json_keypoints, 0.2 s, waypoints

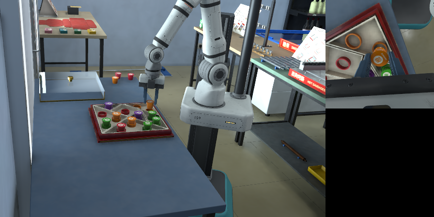R 228 -265 854, -1 0 -100, -10 100 0, 37. Base. Camera 1694 -28 1478, -91 -11 -40, -16 98 9
{"arm": {"points": [228.3, -265.1, 974.4, 230.5, -293.0, 854.3, 224.9, -236.6, 854.5]}, "base": [0.0, 0.0, 0.000]}

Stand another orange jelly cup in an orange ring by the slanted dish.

{"arm": {"points": [227.7, -265.7, 959.9, 229.5, -290.7, 839.8, 224.6, -240.2, 840.0]}}
